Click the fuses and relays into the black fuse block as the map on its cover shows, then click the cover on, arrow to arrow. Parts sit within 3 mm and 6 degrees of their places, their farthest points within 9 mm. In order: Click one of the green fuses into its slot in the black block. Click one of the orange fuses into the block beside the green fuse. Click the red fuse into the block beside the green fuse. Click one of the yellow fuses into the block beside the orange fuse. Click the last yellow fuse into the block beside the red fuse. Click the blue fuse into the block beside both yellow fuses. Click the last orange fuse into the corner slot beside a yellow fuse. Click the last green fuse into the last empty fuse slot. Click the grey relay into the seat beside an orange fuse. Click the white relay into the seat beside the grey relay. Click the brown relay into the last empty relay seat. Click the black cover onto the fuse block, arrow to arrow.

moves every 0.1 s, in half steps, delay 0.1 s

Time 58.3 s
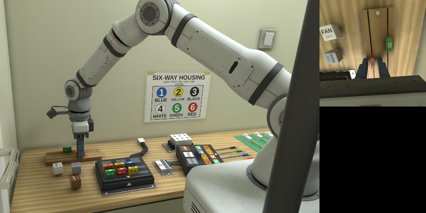C517 R436616469500600500464500593021e498497436

hold
hold
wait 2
R501486498
R501470498
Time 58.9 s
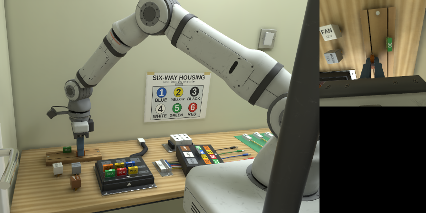C517 R436616469500600500464500593008e498497436

R503444499
R506426497
R525414489
R545420477
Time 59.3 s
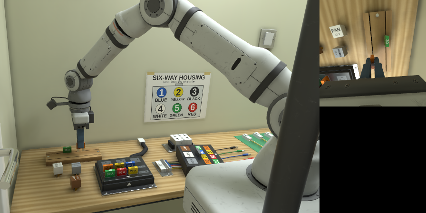C517 R436606469500600500464500593008e501490434

R570444466
R586472457
R595492453
R595498453
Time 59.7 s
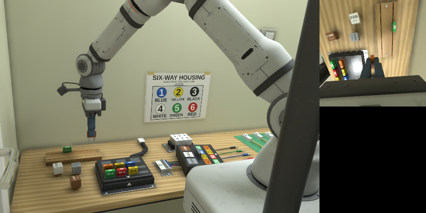C517 R449595463500600500464500593008e511475429

R595500453
R596498451500500500500
R596498451
R596500451
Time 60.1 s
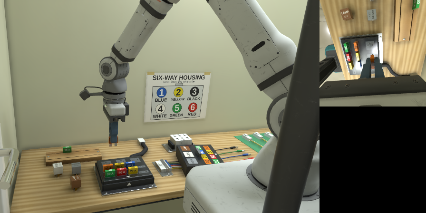C517 R469594453499600500464499593008e522464423

R595506453
R589514456
R562538471
R531560485
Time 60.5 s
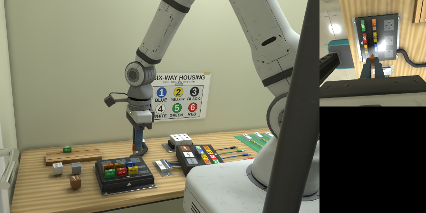C517 R489596444499600501464499593008e531457419

R509560496
R501542498
R501520498
hold
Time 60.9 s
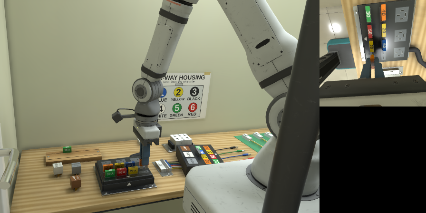C517 R493607442500600500465500593008e525462423

hold
hold
hold
R499502502
R499506502
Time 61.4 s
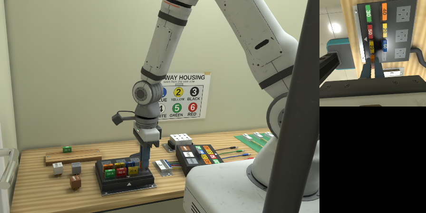C517 R493607442500600500465499593008e524463423

R500510500
R500510500
R500510500
R500512500
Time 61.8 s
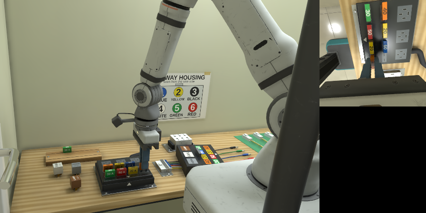C517 R492609442500600500464499593008e523464424

R500516500
R500518500
R500518500
R500522500
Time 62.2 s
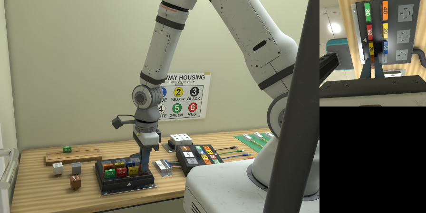C517 R492611442499600501464499593008e522465425

R500524500
R500522500
R500514500
R500510500
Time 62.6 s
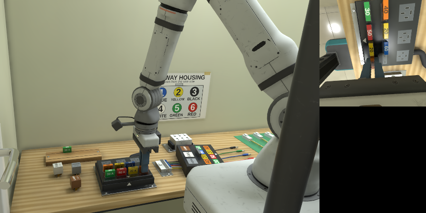C517 R492612442500600501465499593008e521466425

R500504500
R500500500
R500498500
R500496500
hold
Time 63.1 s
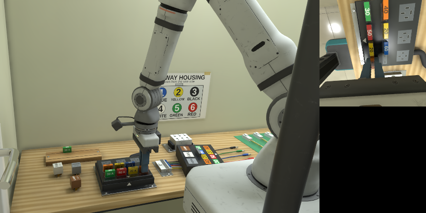C517 R492612442500600500465499593008e521466425

hold
R500498500500500500516
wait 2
R500500500
hold
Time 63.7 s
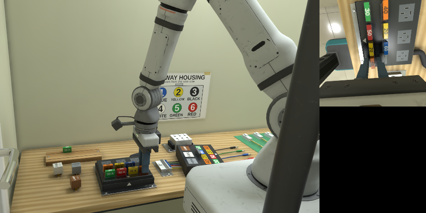C517 R492611442500600500464499593023e521466425

hold
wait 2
R500486500
R497470501
R490446506
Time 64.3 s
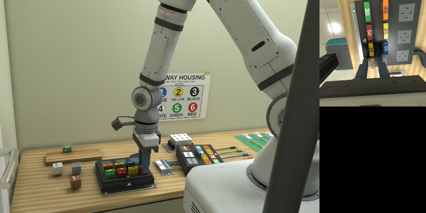C517 R492611442500600500465500593024e521465425

R477436512
R446448527
R418472539
R403490546
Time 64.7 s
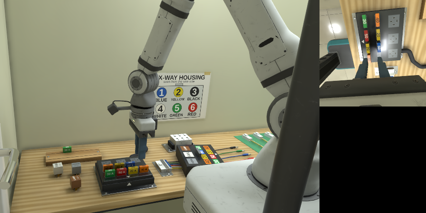C517 R487600444499600501464499593024e527460421

R400498547
R402500548
R400500547
R400500547
